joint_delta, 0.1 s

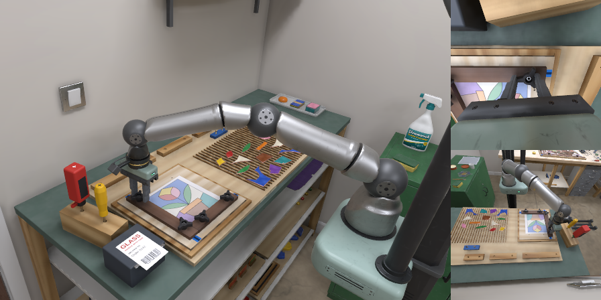R joints -18 69 39 44 -38 77 -51, 649 370 71, 0 0 -100, 99 10 0, 37. Torso joints 589. Base. Camera -20 929 762, 47 -72 -51, -80 -59 8

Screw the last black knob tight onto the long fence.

R493500484493515500584490 B500500500
